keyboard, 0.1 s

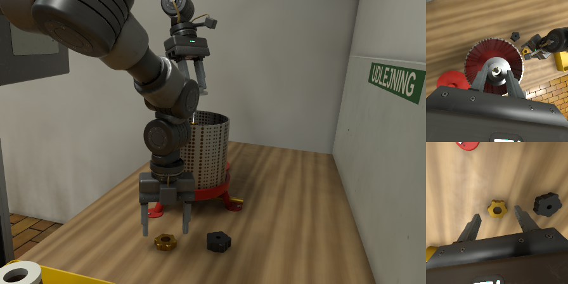R -76 383 628, 0 100 0, 98 0 21, 74. L -39 104 858, 27 92 -28, -71 0 -70, 39. Base. Camera 426, 2 28 96, 100 -7 0

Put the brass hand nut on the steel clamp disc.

R> f8 q3 L> f12 x39
